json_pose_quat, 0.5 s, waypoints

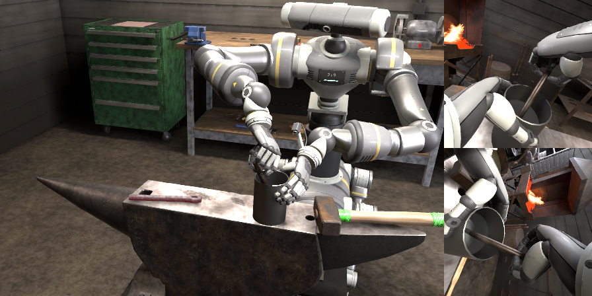R 845 -141 964, 48 -30 -82, 54 84 1, 3, tips 15 28 90, 15 48 92, 6 38 53, -8 36 47, -18 35 42. L 796 -106 910, 37 -78 -50, -91 -42 -1, 81, tips 12 11 102, 18 -83 105, 3 -82 105, -10 -80 102, -24 -78 90. Camera 1707 5 1421, -88 -24 -41, -27 96 1
{"right": {"position": [0.845, -0.141, 0.964], "rotation": [0.286, 0.268, 0.917, -0.080], "gripper": 0.003, "thumb": [0.015, 0.028, 0.090], "index": [0.015, 0.048, 0.092], "middle": [0.006, 0.038, 0.053], "ring": [-0.008, 0.036, 0.047], "little": [-0.018, 0.035, 0.042]}, "left": {"position": [0.796, -0.106, 0.910], "rotation": [0.267, 0.729, -0.467, 0.423], "gripper": 0.081, "thumb": [0.012, 0.011, 0.102], "index": [0.018, -0.083, 0.105], "middle": [0.003, -0.082, 0.105], "ring": [-0.010, -0.080, 0.102], "little": [-0.024, -0.078, 0.090]}}

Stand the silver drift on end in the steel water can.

{"right": {"position": [0.845, -0.141, 0.965], "rotation": [0.285, 0.269, 0.917, -0.075], "gripper": 0.008, "thumb": [0.015, 0.022, 0.090], "index": [0.015, 0.053, 0.091], "middle": [0.005, 0.037, 0.053], "ring": [-0.008, 0.035, 0.048]}, "left": {"rotation": [0.267, 0.730, -0.467, 0.422], "gripper": 0.066, "thumb": [0.012, 0.005, 0.103], "index": [0.018, -0.075, 0.106], "middle": [0.003, -0.080, 0.105], "ring": [-0.010, -0.077, 0.103], "little": [-0.024, -0.080, 0.089]}}
